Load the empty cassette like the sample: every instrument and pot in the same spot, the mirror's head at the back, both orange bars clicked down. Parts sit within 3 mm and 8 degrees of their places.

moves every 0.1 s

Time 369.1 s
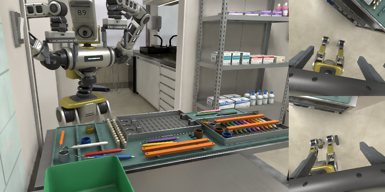C515 R412529498500600500423500436110e342481512 L466514533500600500424500436110e498473597

hold
B498500505
B495500518
B490500535
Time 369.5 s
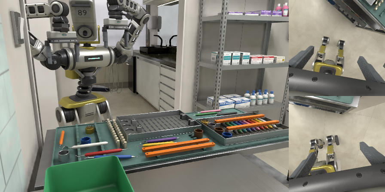C515 R415529499500600500426500433110e343481511 L468514536500600500426500433110e497473600

R501500501 B485499550
L501500502 B481499560
B480499564
B481499564
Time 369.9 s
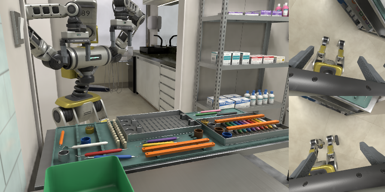C515 R428529507500600500439500421110e354481506 L473514554500600500439500420110e491473620

B483499558
B486499547
B491499532
L500500499 B496500515
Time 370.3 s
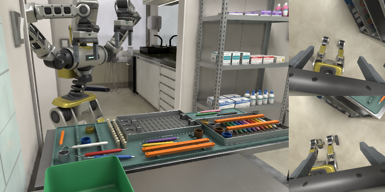C515 R435529514500600500450500413110e364481503 L474514566500600500450500413110e482473636

R500500499 L500500498 B503500506
B513500508
B524500516
R502501499 B534501524
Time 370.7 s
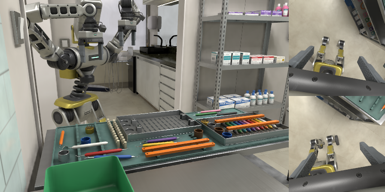C515 R445529512500600500453500412110e372481500 L481514565500600500453500412110e485473636

B543502531
B551502537
R502500500 B557502541
B562502545
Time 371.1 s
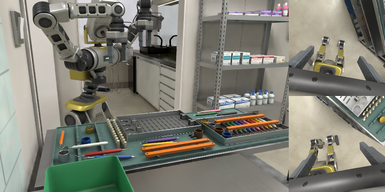C515 R476529507500600500463500407110e403481488 L507514564500600500464500407110e501473635

B565503547
B566503548
B565503548
B563503546
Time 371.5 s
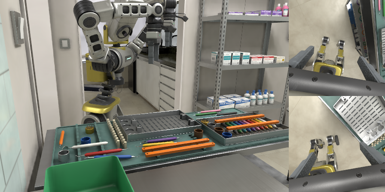C515 R517529507500600500478500403110e447481477 L539514567500600500478500402110e522473637

B560503543
B554502539
B547501535
B538501528
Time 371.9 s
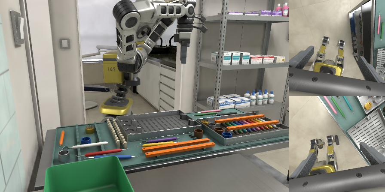C515 R548529511500600500489500401110e484481472 L563514573500600500489500401110e540473641

B529501521
R498500500 B519500514
B509500506
B502500498
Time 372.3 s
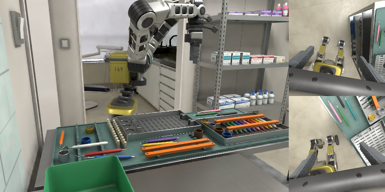C515 R558529512500600500492500400110e498481472 L570514576500600500493500400110e546473643

B500500490
B502500481
B504500473
R500500499 L501501499 B506500465
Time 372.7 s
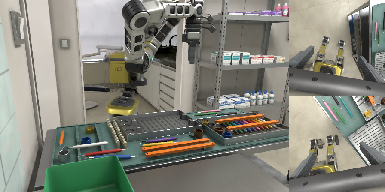C515 R554529509500600500487500401110e493481471 L570514571500600500487500401110e550473639

L500500499 B507500458
B507499450
L500500499 B508499444
B509500438
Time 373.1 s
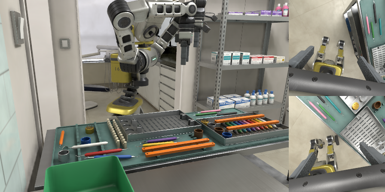C515 R544529497500600500470500404110e479481471 L570514556500600500471500404110e561473628

R500500499 B510500433
R500500500 B510499428
B510499425
B511499422
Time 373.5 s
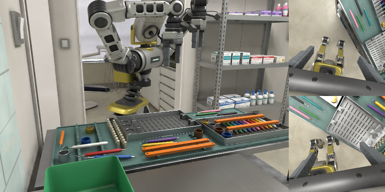C515 R528529485500600500450500413110e460481474 L567514536500600500450500413110e573473610

B511499420
R500500500 L500500500 B512499418
B512499418
B511499419
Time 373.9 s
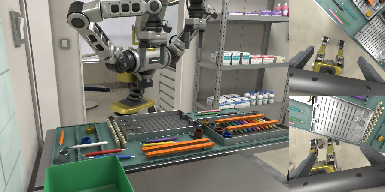C515 R507529476500600500430500429110e438482482 L558514516500600500430500428110e582473586

B511499421
B511500424
B510500427
B509499430
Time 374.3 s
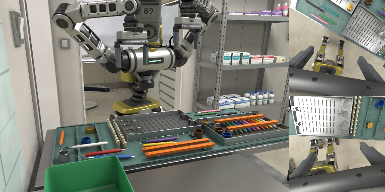C515 R487529473500600500415500447110e421482495 L546514500500600500416500446110e585473562

B509499435
B509500441
B508500448
R501500500 B506500454
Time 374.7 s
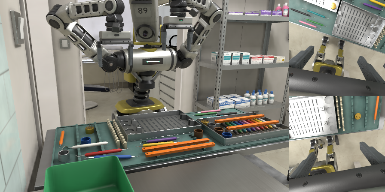C515 R472529474500600500407500462110e410482507 L534514490500600500408500462110e583473543

B505499462
B504499469
R501500500 L501500500 B503500477
B502501486
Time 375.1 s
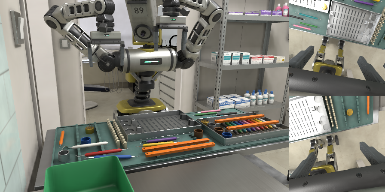C515 R464529475500600500404500470110e405481515 L527514486500600500405500470110e581473534

L502500501 B501500494
R501500500
hold
hold
hold
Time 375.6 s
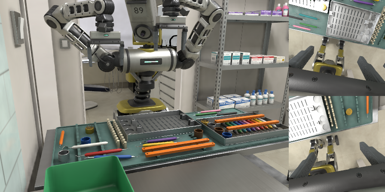C515 R464529475500600500404500471110e404481516 L527514486500600500404500471110e581473533

hold
R497500499500502500500
R493500497499505499500
R487501495499509499500
